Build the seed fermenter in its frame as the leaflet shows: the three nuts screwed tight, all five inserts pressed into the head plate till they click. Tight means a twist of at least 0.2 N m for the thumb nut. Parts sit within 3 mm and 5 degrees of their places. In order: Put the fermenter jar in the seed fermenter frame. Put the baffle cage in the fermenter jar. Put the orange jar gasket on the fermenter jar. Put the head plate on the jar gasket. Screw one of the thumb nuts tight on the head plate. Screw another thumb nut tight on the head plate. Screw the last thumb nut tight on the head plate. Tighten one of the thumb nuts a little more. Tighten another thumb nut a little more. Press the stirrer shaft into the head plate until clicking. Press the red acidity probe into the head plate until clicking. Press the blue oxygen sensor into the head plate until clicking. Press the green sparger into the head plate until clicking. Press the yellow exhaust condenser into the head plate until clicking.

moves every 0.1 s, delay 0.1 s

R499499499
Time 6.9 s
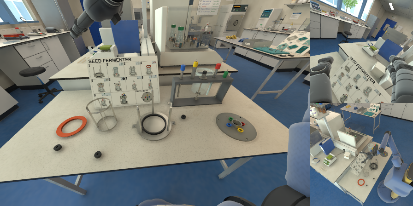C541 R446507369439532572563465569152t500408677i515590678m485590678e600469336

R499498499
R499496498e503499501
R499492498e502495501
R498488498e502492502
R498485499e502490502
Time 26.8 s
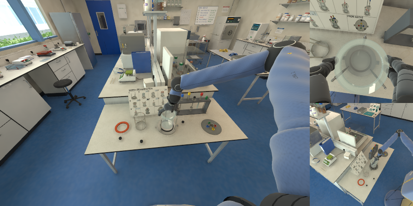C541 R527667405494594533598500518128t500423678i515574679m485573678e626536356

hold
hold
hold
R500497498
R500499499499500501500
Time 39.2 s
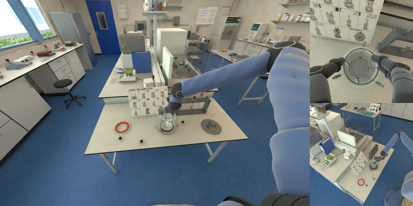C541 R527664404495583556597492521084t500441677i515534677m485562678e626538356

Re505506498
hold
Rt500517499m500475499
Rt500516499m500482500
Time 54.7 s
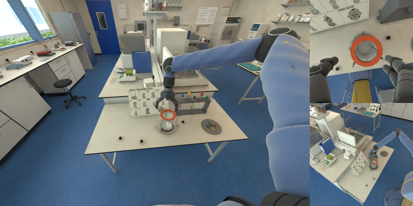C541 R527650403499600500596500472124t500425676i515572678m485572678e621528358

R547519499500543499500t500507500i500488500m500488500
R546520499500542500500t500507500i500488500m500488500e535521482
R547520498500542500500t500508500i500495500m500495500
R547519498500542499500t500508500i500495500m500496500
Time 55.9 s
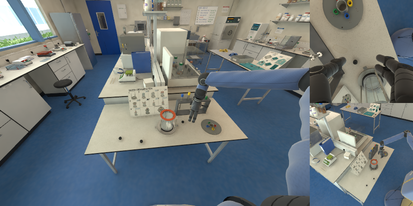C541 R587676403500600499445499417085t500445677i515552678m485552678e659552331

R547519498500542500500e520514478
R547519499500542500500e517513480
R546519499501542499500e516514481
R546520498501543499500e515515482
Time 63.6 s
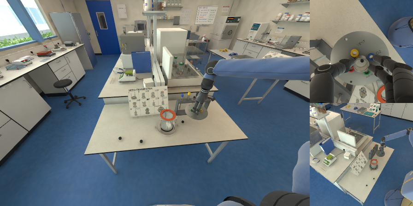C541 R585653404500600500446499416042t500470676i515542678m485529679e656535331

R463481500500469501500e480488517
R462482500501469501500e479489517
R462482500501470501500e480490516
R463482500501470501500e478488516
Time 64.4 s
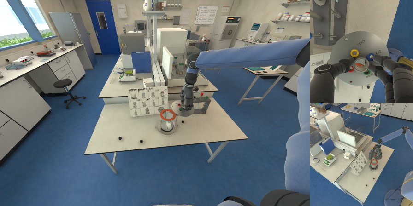C541 R555642405499600500532500405042t500470676i515541678m485529679e637523345

R463482500500470501500e473489515
R463485500500469501500e472490515
R463491500501469501500e472492515
R467503500501473501500e474499515
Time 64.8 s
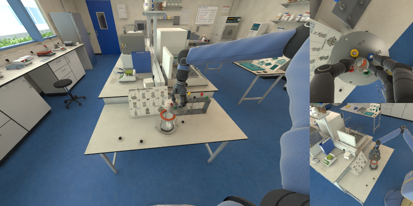C541 R540638406499600500570500429042t500470676i515541678m485529679e626518351

R472518500500478501500e477508516
R482527499500485501500e483516514
R490528498500493501500e492523511
R497519498501498501500e501524506
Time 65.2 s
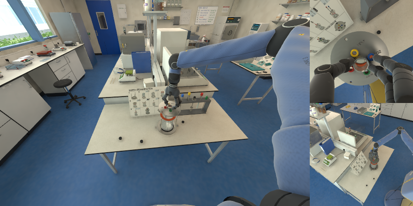C541 R530648406499600499588501452042t500470676i515541678m485529679e618523357

R500506498e501515503
R500496498e502505500
Re500502501
hold
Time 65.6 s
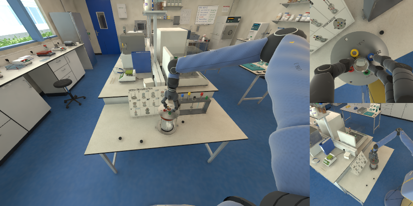C541 R529652406498600500588502453042t500470676i515541678m485529679e619526357

hold
R500495499499500500500
hold
R500495498
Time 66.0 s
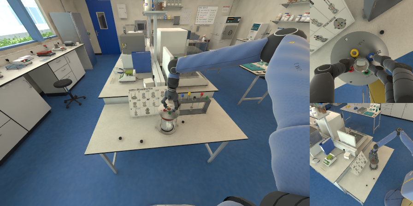C541 R530652406498600500588501453042t500470676i515541678m485529679e619526357

hold
R499495499
hold
R498495499
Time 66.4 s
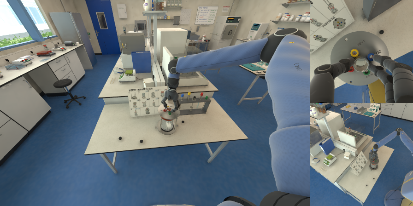C541 R530652406498600500588501453042t500470676i515541678m485529679e619527357

R497496498499499497500
R495497498498499494500
R494499499498500494500
R496500499499500496500
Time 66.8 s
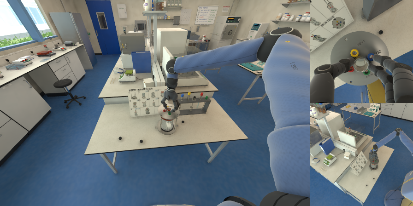C541 R528653406504600498588496454042t500470676i515541678m485529679e612526360

R499500498
R500500498
R500500498
R499500499
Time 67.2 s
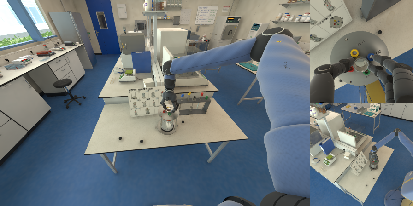C541 R529655406506600497588494454042t500470676i515541678m485529679e611527361

R498500499
R498500499
R499501499
R499501498
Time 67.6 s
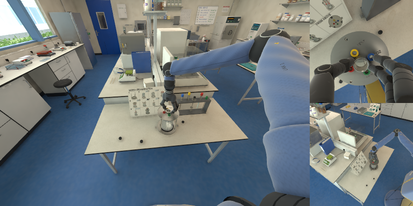C541 R528658406506600498588494454042t500470676i515541678m485529679e611528362

R499501498
R499501499t500523492m500473489
R499500499
R499500498
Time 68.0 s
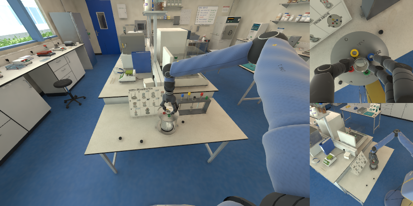C541 R529660406506600497588493453042t500470676i515541678m485529679e610530362

R499500498
R499500499
R498500499
R498500499
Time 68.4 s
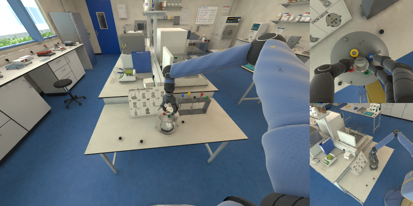C541 R529663406506600498588494454042t500470676i515541678m485529679e610531363

R499499499
hold
hold
R499500498t500512497i500493499m500486496
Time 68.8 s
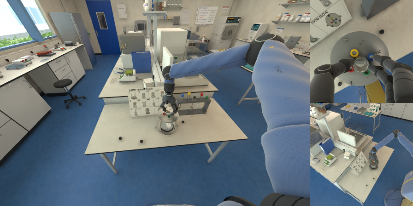C541 R528663406506600498588493454043t500470676i515541678m485529679e610531363

R499498498t500499500i500500501m500499500
Rt500498500i500502500m500501500
R499497499t500497500i500503500m500502500
Rt500497500i500505500m500503500
R499497499t500490500i500508500m500512499e499498500
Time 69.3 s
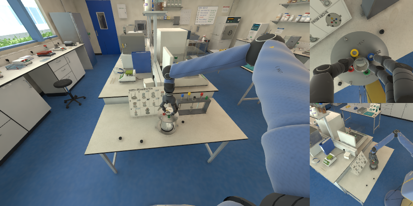C541 R528662406506600497588494454049t500466676i515544678m485532679e610531363

Rt500483500i500515500m500519499
Ri500510500m500516499
Ri500504500m500509499
Ri500497500
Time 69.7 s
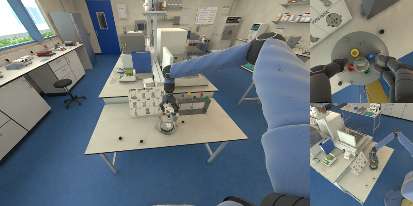C541 R528662406506600497588494454079t500450676i515555678m485549678e610530363

R500495498t500505500i500496500m500495500
R499481498t500512500i500488500m500488500
R497464498t500512500i500488500m500488500
R490455496500497500500t500512500i500488500m500488500
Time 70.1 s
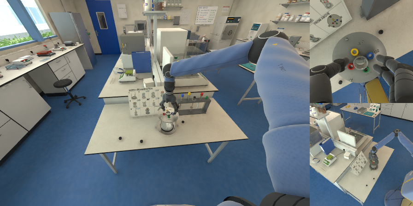C541 R528655406506600498588494454061t500459676i515545678m485540678e611526361

R480458493500494500500t500512500i500488500m500488500
R462479486499489500500t500510500i500488500m500489500e475487507
R446502481500485500500t500505500i500488500m500495500e461498515
R438520478500482500500t500503500i500495500m500496500e454508519
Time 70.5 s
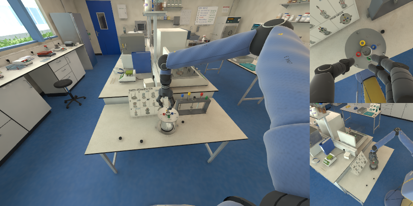C541 R514646401506600499594494467036t500471676i515531678m485528678e601520364

R438527478500481501500t500501500i500495500e453516519
R439529478500482502500t500505499i500497499m500496499e451520518
R439529477500482502500t500501500i500497500m500499500e450520516
R439529477500482502500t500499500e447520514
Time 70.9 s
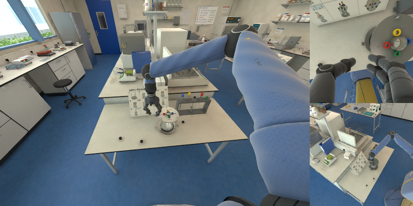C541 R489658392505600500600495493029t500474676i515527678m485525678e580526371

R439529477500482502500e446522512
R439529478500482502500e446522509
R439529478500481502500
R439530478500481502500
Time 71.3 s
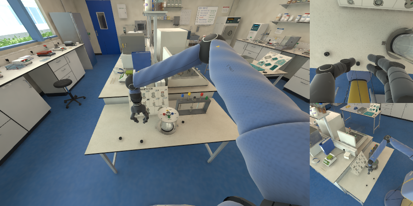C541 R464671383503600500598497520031t500472676i515526678m485526678e556534375

R439528478500482502500
R439529478500482502500
R440529479500482502500
R444532480500484502500e444524492
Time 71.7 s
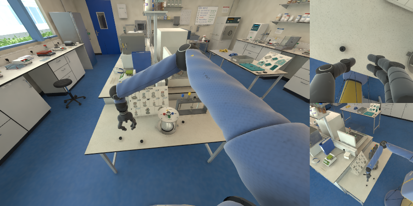C541 R439684375502600499589499545031t500472676i515526678m485526678e531544374

R451533482500486502500
R466532487501490501500
R483526493501495501500
R495515498
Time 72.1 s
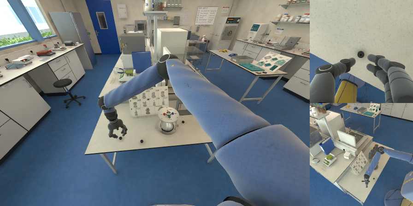C541 R424697369501600499581500558031t500472676i515526678m485526678e515553371

hold
hold
hold
R499507500
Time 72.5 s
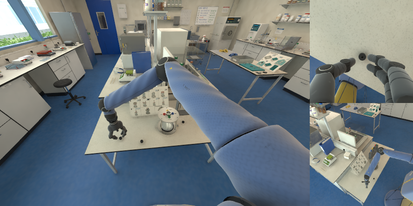C541 R424699369500600499581500558031t500472676i515526678m485526678e515554371

R498515501500499500500
R499518501
R499513502
R499507501
